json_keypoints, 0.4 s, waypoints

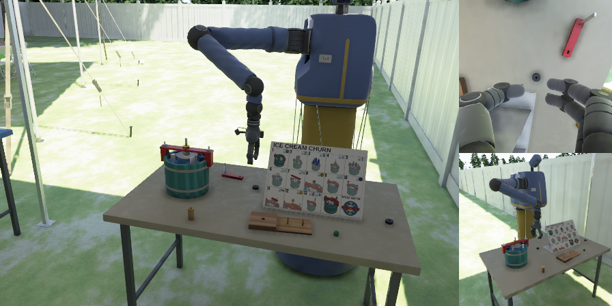R 635 -339 150, -3 -2 -100, -100 -7 3, 36, tips 0 -30 159, 15 29 160, -15 29 161. Base. Camera 2317 -7 822, -91 -24 -35, -26 97 1
{"arm": {"points": [638.8, -337.5, 270.1, 663.2, -337.3, 149.4, 607.4, -341.4, 151.1], "thumb": [0.0, -29.9, 158.8], "index": [15.2, 28.5, 160.4], "middle": [-15.2, 28.7, 160.7]}, "base": [0.0, 0.0, 0.000]}

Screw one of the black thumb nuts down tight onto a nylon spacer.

{"arm": {"points": [634.8, -314.4, 156.6, 658.6, -313.3, 35.7, 602.8, -317.4, 37.7], "thumb": [0.0, -30.0, 158.8], "index": [15.2, 28.3, 160.7], "middle": [-15.2, 28.8, 160.6]}}
